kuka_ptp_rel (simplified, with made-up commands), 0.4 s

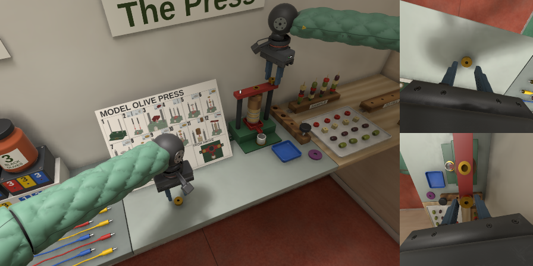R joints 119 37 -108 83 -68 92 -57, 873 -217 242, 0 0 -100, 98 18 0, 37. L joints 124 50 -125 118 105 -73 59, 678 240 53, 0 0 -100, 0 100 0, 40. Torso joints 562. Base. Camera 238 300 725, 69 -24 -69, -38 -92 -6

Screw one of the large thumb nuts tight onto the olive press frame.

R: PTP_REL {A1 -2.59, A2 0.55, A3 4.19, A4 0.20, A5 -2.69, A6 2.01, A7 -45.60}
